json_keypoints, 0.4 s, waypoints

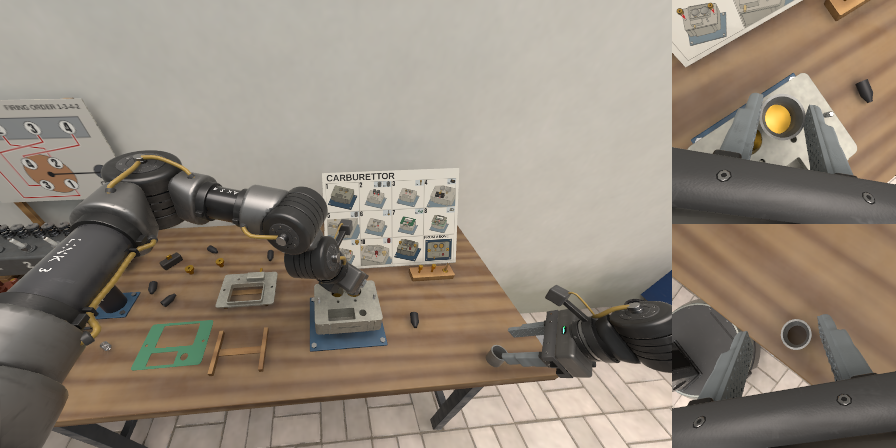R 426 -326 947, 27 47 -84, 86 -51 0, 58. L 525 14 994, 49 -33 -81, -56 -83 0, 38. Base. Camera 135 10 1475, 77 9 -63, 12 -99 0
{"right": {"points": [393.0, -382.6, 1048.2, 391.9, -306.4, 947.6, 459.6, -346.0, 947.4]}, "left": {"points": [466.2, 54.4, 1090.4, 508.7, -9.5, 993.7, 541.1, 38.2, 993.7]}, "base": [0.0, 0.0, 0.000]}

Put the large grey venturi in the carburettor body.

{"right": {"points": [392.9, -382.9, 1048.1, 391.8, -306.6, 947.5, 459.5, -346.3, 947.4]}, "left": {"points": [467.8, 52.6, 1083.8, 521.0, 4.3, 987.2, 532.2, 20.8, 987.2]}}
